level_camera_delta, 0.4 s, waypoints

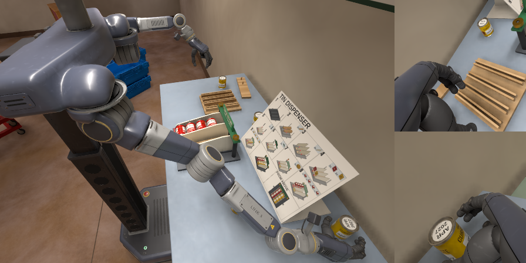R 427 669 219, 70 37 60, 65 0 -76, 72, tips 15 3 125, 23 91 126, 7 90 125, -10 40 66, -22 39 59. L -4 479 1032, 0 100 0, -94 0 34, 56, tips 15 -11 124, 24 -82 125, 6 -83 126, -10 -40 66, -22 -39 59. Base. Camera 720, -4 69 72, 100 5 0

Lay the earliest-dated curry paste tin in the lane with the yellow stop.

R511514510500500500488t500506500i501494500m500492500l500500500 L500500500500500500499t500500500i500500500m500500500r500499500l500500500 B500500500
